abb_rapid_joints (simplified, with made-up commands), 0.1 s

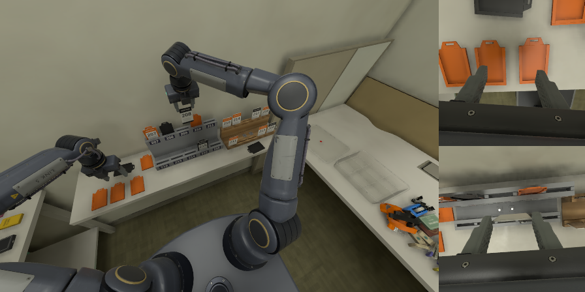R joints -1 34 40 71 -51 79 40, 573 -95 309, 36 0 -93, 1 -100 1, 53. L joints 45 43 60 96 120 -72 27, 493 272 103, 6 -1 -100, -10 -99 0, 65. Torso joints 497. Base. Camera 43 -29 685, 58 -24 -78, -39 -92 0
T_ROB_R: MoveAbsJ [-1.4,34.5,40.1,70.8,-50.7,78.9,40.0], v10, fine, tool0;
T_ROB_R: g_MoveTo 53.1;
T_ROB_L: MoveAbsJ [44.6,43.0,60.0,96.0,119.5,-72.2,27.4], v10, fine, tool0;
T_ROB_L: g_MoveTo 64.6;
Set_torso [497.4];
Set_base [0.0,0.0,0.0];

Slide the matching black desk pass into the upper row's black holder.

T_ROB_R: MoveAbsJ [-9.1,40.2,39.2,63.0,-52.7,82.9,42.7], v400, fine, tool0;
T_ROB_R: g_MoveTo 47.3;
T_ROB_L: MoveAbsJ [46.0,45.8,56.8,87.4,122.3,-81.2,20.3], v400, fine, tool0;
Set_torso [496.2];
